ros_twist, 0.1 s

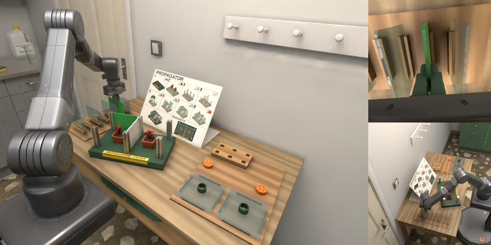R 570 366 78, 0 0 -100, 100 1 0, 3. Base. Camera -89 -568 600, 71 50 -50, 60 -80 4

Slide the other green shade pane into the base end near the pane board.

twist: {linear: {x: -0.001, y: 0.000, z: 0.060}, angular: {x: 0.00, y: 0.00, z: 0.00}}
gripper: {position: 0.000}
cmd_vel: {linear: {x: 0.000, y: 0.000}, angular: {z: 0.00}}
